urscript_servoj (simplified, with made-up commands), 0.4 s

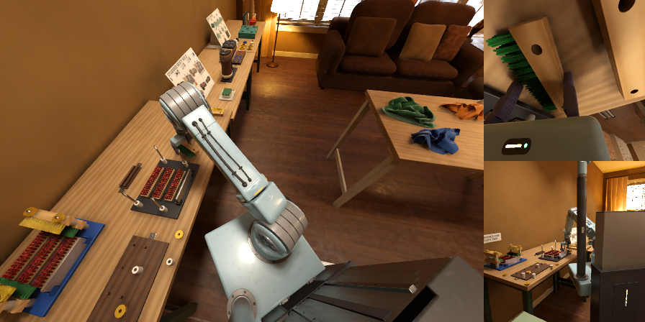R joints -20 54 -13 81 1 54 143, 654 125 816, 0 0 -100, 41 -91 0, 71. Torso joints 488. Camera 4 150 1466, 52 -28 -81, -47 -88 0
servoj([-0.3404, 0.9501, -0.2305, 1.4131, 0.0121, 0.9416, 2.4935])
rq_move(5)
set_torso([0.488])

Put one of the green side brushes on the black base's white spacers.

rq_move(189)
